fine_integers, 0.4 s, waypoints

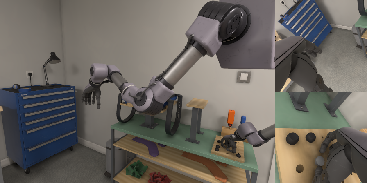R 167 -322 716, 1 -1 -100, 89 -45 1, 20, tips 15 22 108, 23 70 110, 5 43 74, -11 40 66, -27 38 60. L 592 424 1038, 0 0 -100, -100 0 0, 96, tips 15 12 123, 26 -105 124, 5 -106 125, -16 -106 122, -40 -102 103. Base. Camera -222 715 1263, 80 -58 -17, -58 -81 2
16711,-32211,71595,26723,16361,26,1960,1523,2225,10843,2302,7032,10970,500,4338,7409,-1129,3987,6574,-2705,3763,5952,59224,42415,103762,-22223,22200,-13,9600,1504,1200,12308,2592,-10544,12443,500,-10620,12530,-1612,-10637,12167,-3973,-10203,10318,0,0,0

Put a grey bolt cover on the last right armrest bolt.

16726,-32198,71564,26743,16364,-7,1088,1510,2701,10842,2167,6154,10964,500,4347,7364,-1144,3986,6583,-2731,3758,5899,59225,42422,103769,-22223,22200,-12,9600,1500,1194,12310,2592,-10540,12445,500,-10616,12531,-1612,-10637,12167,-3972,-10201,10319,2,-5,-1
